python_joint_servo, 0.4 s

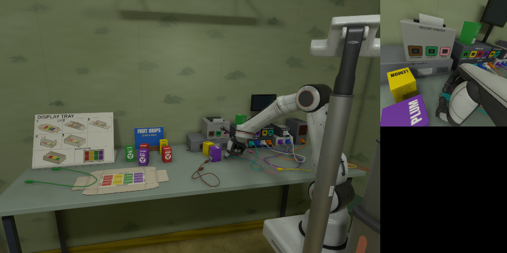R joints -18 14 115 -75 25 116, 697 160 823, 30 30 -91, 80 -60 6, 4, tips 24 47 155, 26 83 157, 9 62 94, -14 58 84, -30 58 76. Torso joints 344. Base. Camera -563 670 1391, 94 -21 -27, -21 -98 1
arm.servo_j([-0.318, 0.238, 2.008, -1.307, 0.430, 2.024])
arm.gripper.move(0.004)
arm.move_thumb(0.024, 0.047, 0.155)
arm.move_index(0.026, 0.083, 0.157)
arm.move_middle(0.009, 0.062, 0.094)
arm.move_ring(-0.014, 0.058, 0.084)
arm.move_little(-0.030, 0.058, 0.076)
torso.move(0.344)
base.move(0.000, 0.000, 0.000)

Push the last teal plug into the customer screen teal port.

arm.servo_j([-0.354, 0.260, 1.975, -1.296, 0.466, 2.017])
arm.gripper.move(0.000)
arm.move_thumb(0.025, 0.053, 0.152)
arm.move_index(0.026, 0.078, 0.154)
arm.move_middle(0.009, 0.063, 0.090)
arm.move_ring(-0.015, 0.059, 0.080)
arm.move_little(-0.030, 0.059, 0.073)
